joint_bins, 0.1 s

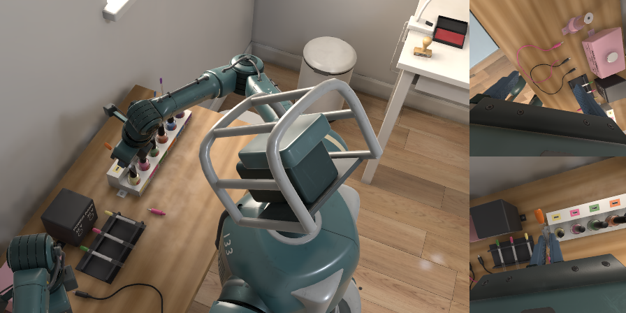R joints 78 48 -75 114 66 -90 66, 488 -192 148, 36 -2 -93, -5 -100 0, 9. L joints 111 56 -93 116 -73 98 -74, 389 227 244, -1 -1 -100, 71 -70 0, 110. Torso joints 364. Base. Camera -20 518 1234, 19 -60 -78, -94 -35 5

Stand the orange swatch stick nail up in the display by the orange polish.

120 148 129 141 104 148 129 14 128 128 128 128 128 128 128 255 128 128 128 128
